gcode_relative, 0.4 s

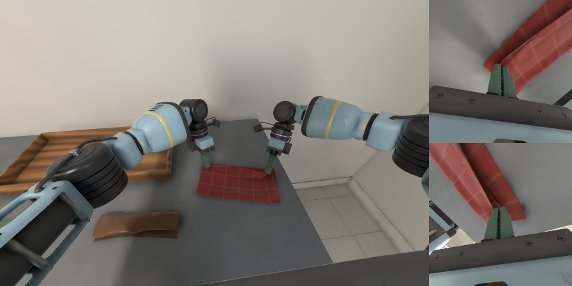R 488 -244 30, -46 28 -84, 66 -52 -54, 3. L 543 -24 29, -31 -14 -94, -85 -39 34, 2. Base. Head -7 45. Camera 168 -10 509, 71 -9 -70, -12 -99 0

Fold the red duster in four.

T1 G91 G1 X-0.8 Y-0.1 Z5.3 A-6.7 B0.6 C-14.3 S3.5
T2 G91 G1 X0.8 Y-0.2 Z0.4 A0.0 B0.0 C0.0 S2.7
